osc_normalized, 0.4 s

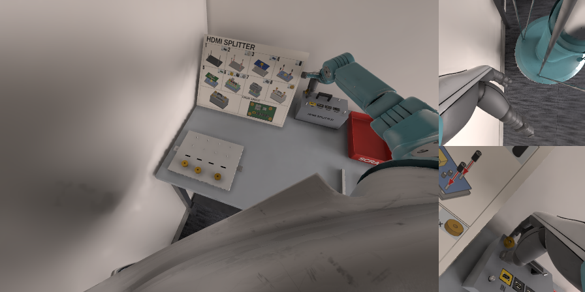R 485 -652 951, 3 0 -100, 70 -71 2, 19, tips 16 25 124, 15 74 126, 6 44 74. L -22 257 644, -71 0 -70, -70 3 71, 96, tips 15 12 123, 21 -106 124, 4 -106 125. Base. Head -26 57. Camera 96 -30 1479, 49 -23 -84, -43 -90 0

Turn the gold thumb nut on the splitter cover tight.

[0.009, -0.109, 0.008, 0.000, 0.000, 0.000, 0.67, -0.006, -0.007, -0.001, 0.000, -0.017, -0.002, 0.000, 0.000, 0.000, 0.000, 0.000, 0.000, 0.000, 0.000, 0.000, -1.00, 0.000, 0.000, 0.000, 0.000, 0.000, 0.000, 0.000, 0.000, 0.000, 0.000, 0.000, -0.001, 0.000, 0.000]
